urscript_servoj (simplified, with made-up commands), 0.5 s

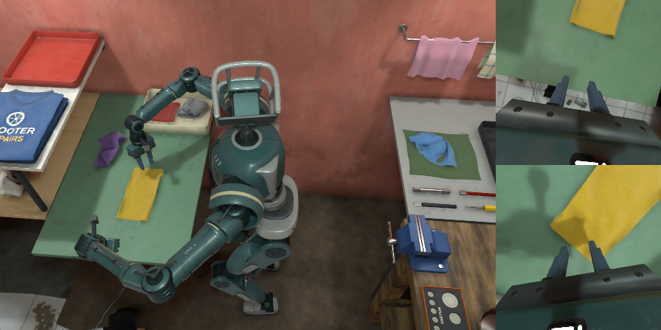R joints 84 41 -97 90 97 -74 -95, 482 -162 846, -9 20 -98, 61 78 11, 39. L joints 87 55 -97 85 115 -68 -67, 510 247 890, 1 -46 -89, -100 -1 0, 36. Torso joints 361. Base. Camera -60 918 2274, 6 -61 -79, -100 -8 -1
right: servoj([1.4621, 0.7152, -1.6875, 1.5761, 1.6925, -1.2881, -1.6624])
right: rq_move(165)
left: servoj([1.5257, 0.9684, -1.6983, 1.4848, 2.0055, -1.1824, -1.1714])
left: rq_move(172)
set_torso([0.361])
set_base([0.000, 0.000, 0.0000])

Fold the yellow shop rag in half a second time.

right: servoj([1.4701, 0.6802, -1.7036, 1.6209, 1.5978, -1.3151, -1.8862])
left: servoj([1.5260, 0.9683, -1.6978, 1.4840, 2.0064, -1.1832, -1.1718])
